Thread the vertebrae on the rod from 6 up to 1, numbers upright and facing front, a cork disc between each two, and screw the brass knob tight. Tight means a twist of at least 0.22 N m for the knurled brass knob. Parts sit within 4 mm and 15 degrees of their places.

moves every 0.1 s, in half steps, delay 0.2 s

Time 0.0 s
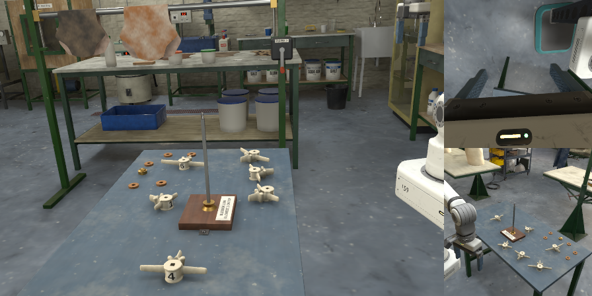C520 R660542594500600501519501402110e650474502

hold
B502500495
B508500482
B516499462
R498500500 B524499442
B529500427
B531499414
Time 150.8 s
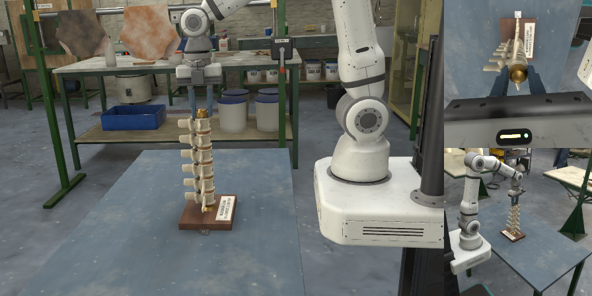C520 R487570501499600500600501497032e572474495

R498502498500624500500
R496502498500624500500
R496502499500624500500
R496502499500622500500
R496502499500622500500
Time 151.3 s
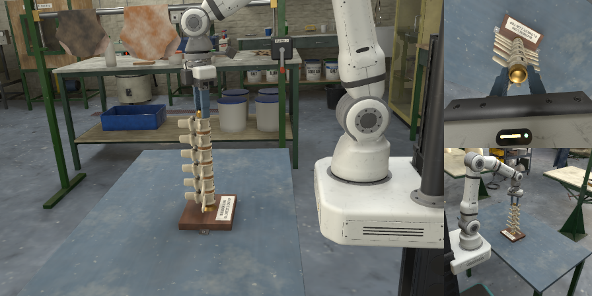C520 R487570501500600500532500405032e572474495

R496502499500624500500
R500502500500624500500
R500500500500484500500
hold
R500498500500454500500
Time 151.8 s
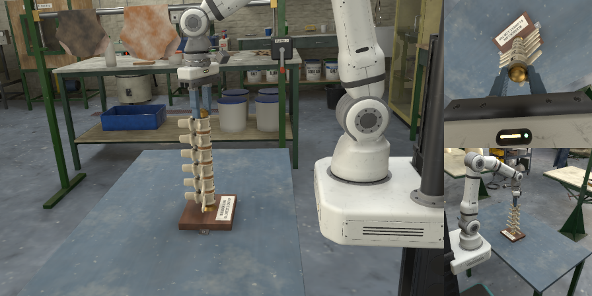C520 R487570501499600500430500428033e572474495

hold
hold
R500498500500516500500
R500498500500528500500
R500498500500524500500
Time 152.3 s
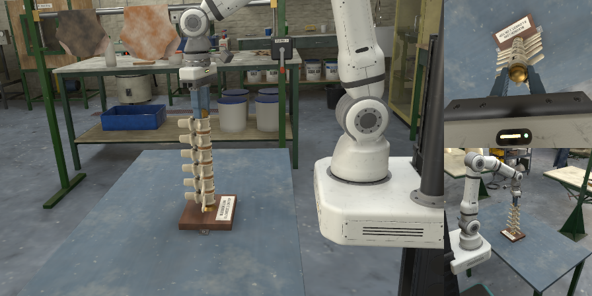C520 R486570501500600500453500411031e572474495

R500500498500514500500
hold
hold
R500500498500502500510
hold
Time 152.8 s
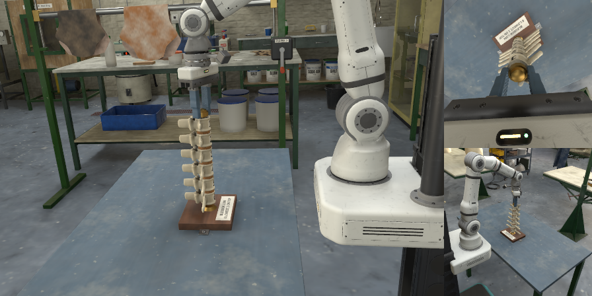C520 R486570501500600500443500418032e572474495

hold
hold
R500496502500502500520
R500486500
R500470500
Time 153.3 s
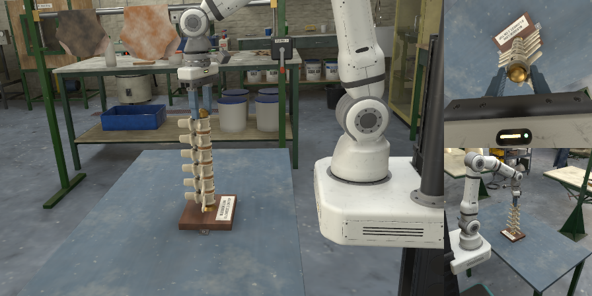C520 R486570501500600500442500418042e572474495

R500448500
R500432500
R500424500
R500426500
R500444500
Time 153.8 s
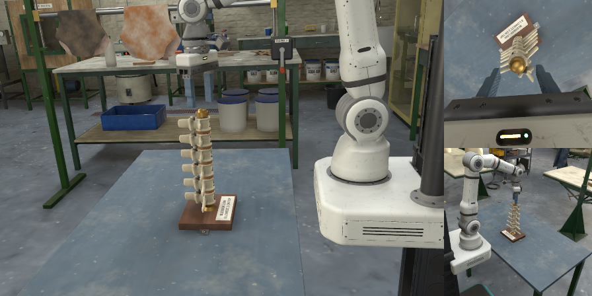C520 R486562501499600500441500419062e576474495

R500466500
R500484500
hold
hold
hold
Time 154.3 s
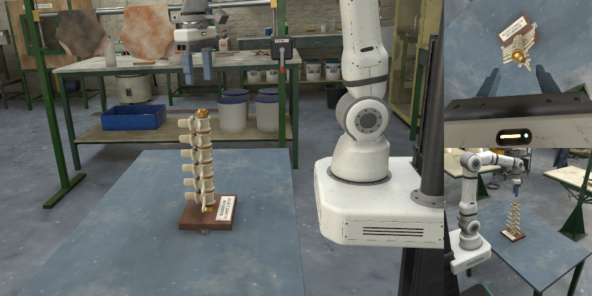C520 R486548501499600500441500419062e579473495

hold
hold
hold
hold
hold
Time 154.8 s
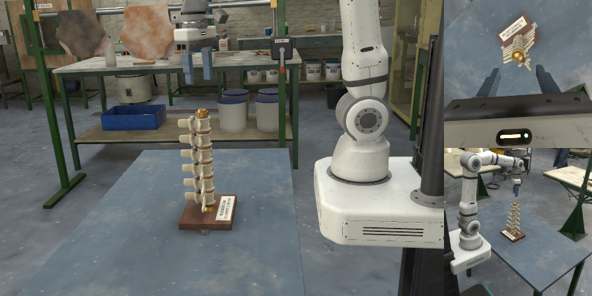C520 R486548501500600500441500419062e579473495

hold
hold
hold
hold
hold
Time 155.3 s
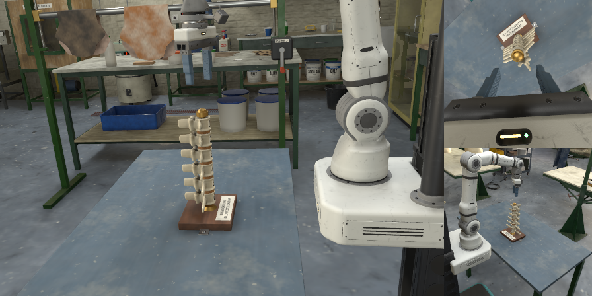C520 R486548501500600500441500419062e579473495

done
